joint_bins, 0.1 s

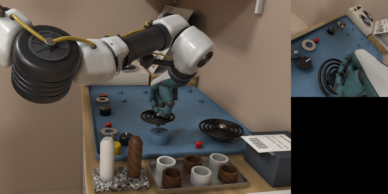R joints 16 54 84 86 -85 -63, 432 -460 72, 0 0 -100, 51 86 0, 0, tips 18 35 107, 19 56 108, 6 44 68, -10 42 60, -22 40 54. Torso joints 423. Base. Camera -191 -858 369, 77 55 -32, 60 -80 6

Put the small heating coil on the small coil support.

132 119 135 119 123 136 0 128 129 128 128 128 128 128 128 128 128 128 128 128 128 128 128 128 128 128
